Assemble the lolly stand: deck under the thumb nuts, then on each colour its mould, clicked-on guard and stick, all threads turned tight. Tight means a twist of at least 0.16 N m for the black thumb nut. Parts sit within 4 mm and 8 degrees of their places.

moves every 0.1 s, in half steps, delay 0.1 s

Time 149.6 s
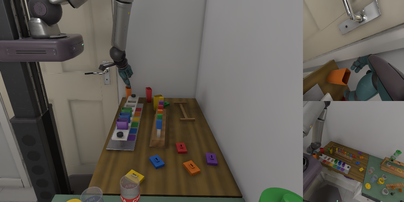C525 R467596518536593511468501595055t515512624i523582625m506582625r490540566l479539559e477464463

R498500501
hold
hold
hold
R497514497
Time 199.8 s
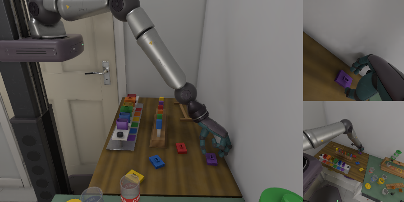C525 R556614388496597476599500486043t515518624i524576626m507576625r490540566l479539560e478495424

hold
R499510503
R501522502
R501530502
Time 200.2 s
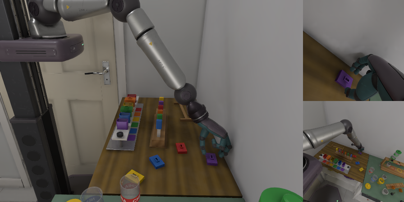C525 R556615388497597476599500486043t515518624i524576626m507576625r490540566l479539560e478497424

R498530501
R498520501
R499512503t500505500i500494500m500495500
hold
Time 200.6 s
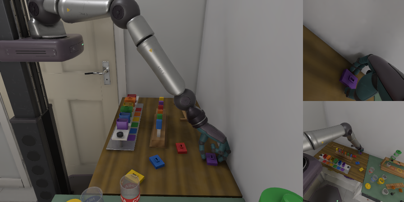C525 R556620388497597476599500486042t515518624i524575626m507575625r490540566l479539560e478501424

Rt500505500i500494500m500495500
Rt500504500i500493500m500495500
Ri500496499m500498499
Rt501512497i500493498m500494497r500500498l500500498
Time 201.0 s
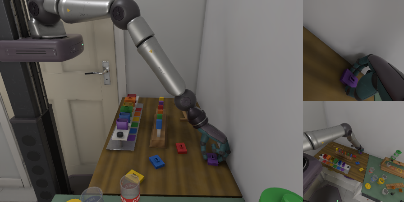C525 R557620388498597476599499486033t515522624i523571626m507570626r490540566l479539560e478502425

Rt502521494i499491497m499491496r500500497l501500497
Rt502522493i499490497m499490496r500500497
R494500500t501522494i499488498m499488497r500500497l501501497
R492482501t501521494i499488497r500500497
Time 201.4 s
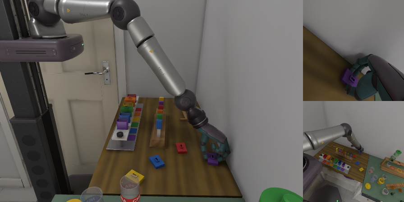C525 R557620388497597476599499486030t516525624i523570625m506569625r490540563l479539557e478502425

R486456503m500488496r500500497l500500498
R472420511t501518496i499490498m500490497r500500497l500500498
R448396520t501515496i499492498m500493497l500500498
R420392531r500501497l500501498
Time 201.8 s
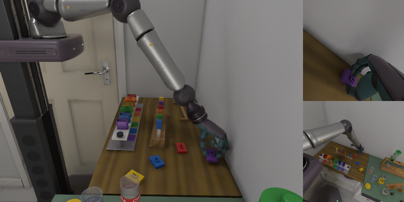C525 R555613388497597476599500486029t515524624i524569625m506568625r490540560l479540554e478494425

R399400539t501517495i499491498m500492497l500501498
R382414544501498502500t502520495i499490498m500491497
R374426547501492502500t502522494i499489498m500490497r500501499l500501499
R370438546501470502500i498489497l500501499e446396487
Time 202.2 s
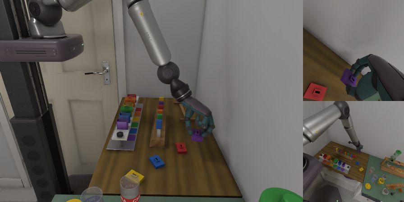C525 R539595395497597476599499487029t515524624i524569625m506568625r490541557l478541552e475469432

R372448546501446502500m499489496r499501499e427412438
R377458544501426502500r499501499
R388466542501416502500
R395474539502412499500
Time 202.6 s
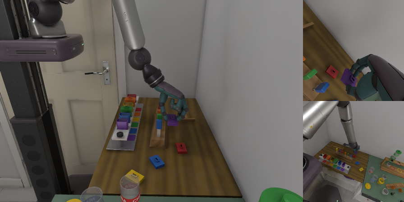C525 R517585403503597475599500514029t515525624i523570625m506568625r490542556l478542551e464452426

R401478537502412499500
R402484536503412501500
R401486537501412502500
R396494536501412502500
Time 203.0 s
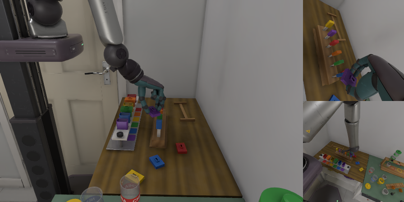C525 R500581409516597480578500562029t515525624i523570625m506568625r490542556l478542551e450446412

R393498535501412502500
R392510536501416502500
R395520534501422502500
R418534528501438502500
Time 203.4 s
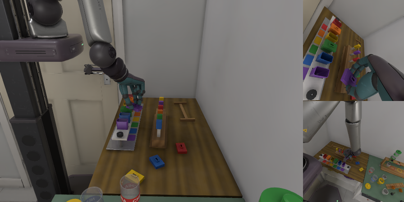C525 R482580416523597491535501594029t515525624i523570625m506568625r490542556l478542551e448445411

R449540518501458502500
R475532508501478502500
Rt501514496i500492498m500493497r500501500
hold
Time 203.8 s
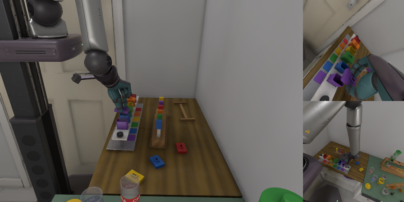C525 R471587420524597498506500600029t515525624i523570625m506568625r490542556l478542551e451450409

hold
hold
hold
hold
R497500503
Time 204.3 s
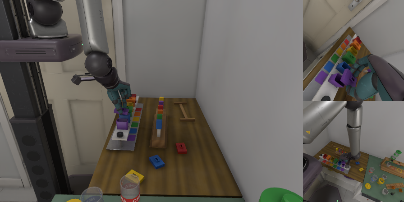C525 R471587420524597499505500600030t515524624i524569625m506568625r490543556l478542551e451450409

hold
hold
hold
R494522507493498481500
R488542509487496466500
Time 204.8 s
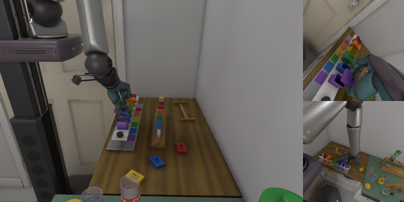C525 R471587421525597498505500600030t515524624i524569625m506568625r490543556l478542551e451451408

R487548510482496466500
R490538506483496479500t502518496i498491498m500492498
R495524504t502520495i498490498m500491497
R499512503t502515497i499492498m500493498
